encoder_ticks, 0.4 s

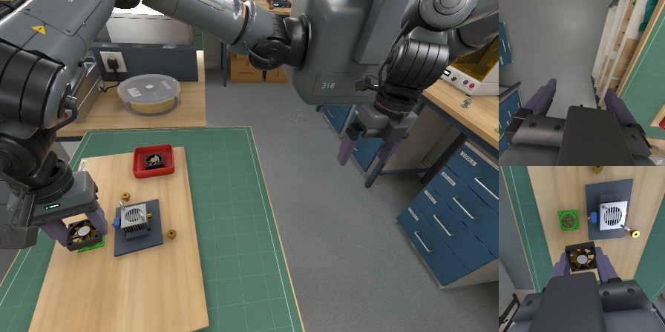R joints -23 119 1 83 -68 29 -101, 406 -636 116, 0 -1 -100, -28 96 -1, 49. L joints 134 2 -105 115 -58 34 -152, 315 -58 181, 0 0 -100, 0 -100 0, 94. Torso joints 629. Base. Camera 665 -399 520, -70 15 -70, 15 99 7
1787,3400,2056,2996,1277,2375,901,49,3574,2067,856,3357,1393,2437,315,94,629,0,0,2048

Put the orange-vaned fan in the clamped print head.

2053,3380,1863,3215,1268,2312,1035,39,3574,2065,856,3357,1393,2436,315,94,630,0,0,2048
